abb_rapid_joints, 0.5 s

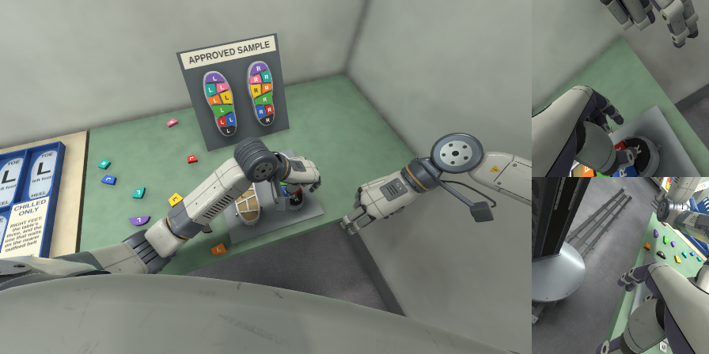R joints 66 62 -84 116 -70 68 104, 365 -188 107, 0 1 -100, -49 87 1, 86, tips 15 -4 124, 24 98 126, 6 98 126, -10 40 66, -22 39 60. L joints 19 14 -39 112 35 -74 -12, 443 -36 63, 5 -10 -99, -48 87 -11, 22, tips 15 -21 124, 15 -72 125, 6 -44 74, -10 -40 66, -21 -39 60. Torso joints 728. Base. Head 10 57. Camera 118 12 625, 53 9 -84, 17 -99 0
T_ROB_R: MoveAbsJ [65.9,62.5,-84.4,115.9,-70.4,67.5,104.5], vmax, fine, tool0;
T_ROB_R: g_MoveTo 86.4;
T_ROB_R: Set_thumb [15.5,-3.7,124.3];
T_ROB_R: Set_index [23.6,97.6,125.6];
T_ROB_R: Set_middle [6.3,97.8,125.5];
T_ROB_R: Set_ring [-10.0,40.5,65.8];
T_ROB_R: Set_little [-21.6,38.7,59.8];
T_ROB_L: MoveAbsJ [18.7,13.7,-39.4,112.5,34.7,-74.3,-12.4], vmax, fine, tool0;
T_ROB_L: g_MoveTo 22.0;
T_ROB_L: Set_thumb [14.9,-21.0,124.2];
T_ROB_L: Set_index [15.0,-72.2,125.0];
T_ROB_L: Set_middle [6.4,-43.8,73.8];
T_ROB_L: Set_ring [-9.9,-40.0,65.7];
T_ROB_L: Set_little [-21.4,-39.2,59.8];
Set_torso [727.5];
Set_base [0.0,0.0,0.0];
Set_head [9.8,57.4];

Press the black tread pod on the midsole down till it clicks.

T_ROB_R: MoveAbsJ [65.9,62.2,-84.3,115.0,-70.0,67.8,103.9], vmax, fine, tool0;
T_ROB_R: g_MoveTo 86.6;
T_ROB_R: Set_thumb [15.5,-4.2,124.3];
T_ROB_R: Set_index [23.5,97.8,125.6];
T_ROB_R: Set_middle [6.3,98.5,125.4];
T_ROB_R: Set_ring [-10.0,40.5,65.9];
T_ROB_R: Set_little [-21.4,39.1,59.5];
T_ROB_L: MoveAbsJ [16.1,13.3,-39.0,108.7,34.5,-68.3,-16.1], vmax, fine, tool0;
T_ROB_L: g_MoveTo 22.1;
T_ROB_L: Set_thumb [15.2,-21.8,124.3];
T_ROB_L: Set_index [14.9,-71.9,125.2];
T_ROB_L: Set_middle [6.4,-43.9,73.9];
T_ROB_L: Set_little [-20.8,-39.1,59.5];
